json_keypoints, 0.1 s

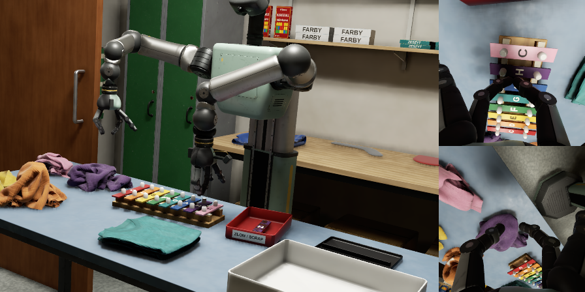R 449 -382 985, 0 0 -100, -90 43 0, 24, tips 0 -22 145, 23 102 129, 0 20 147, -23 102 129. L 506 203 895, -5 -1 -100, 97 25 -5, 0, tips 0 11 145, 23 -102 130, 0 -6 147, -23 -102 130. Base. Camera 1763 1395 1380, -73 -66 -19, -68 73 8
{"right": {"points": [448.7, -382.6, 1105.3, 468.7, -391.8, 985.2, 428.7, -372.7, 985.3], "thumb": [0.0, -21.7, 145.0], "index": [23.0, 102.0, 129.2], "middle": [0.0, 20.4, 146.6], "ring": [-23.0, 102.2, 129.0]}, "left": {"points": [511.7, 204.6, 1014.7, 515.4, 205.4, 894.3, 496.0, 200.4, 895.4], "thumb": [0.0, 10.7, 144.8], "index": [23.0, -102.1, 129.7], "middle": [0.0, -5.8, 146.6], "ring": [-23.0, -101.8, 130.0]}, "base": [0.0, 0.0, 0.000]}

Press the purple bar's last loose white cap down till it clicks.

{"right": {"points": [447.6, -383.0, 1105.3, 467.7, -392.1, 985.3, 427.6, -372.9, 985.3], "thumb": [0.0, -22.3, 144.6], "index": [23.0, 102.0, 129.1], "middle": [0.0, 21.3, 147.1], "ring": [-23.0, 102.2, 128.9]}, "left": {"points": [552.7, 216.0, 1014.2, 556.6, 217.0, 893.9, 537.2, 212.0, 894.9], "thumb": [0.0, -24.3, 121.8], "index": [23.0, -97.1, 133.7], "middle": [0.0, 39.3, 106.6], "ring": [-23.0, -97.8, 134.0]}, "base": [-0.3, 0.0, 0.000]}
